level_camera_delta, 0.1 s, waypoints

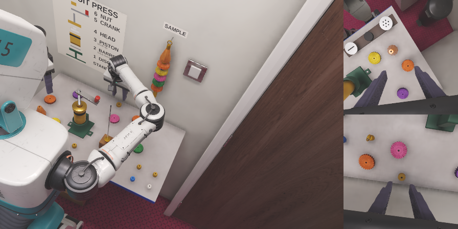R -18 990 887, 9 97 22, -93 0 36, 44. L -344 942 833, 0 100 0, -69 0 72, 72. Base. Camera 1091, 19 76 62, 97 -24 0

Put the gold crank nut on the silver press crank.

R502517505502495499500 L501500500500501501500 B500500500
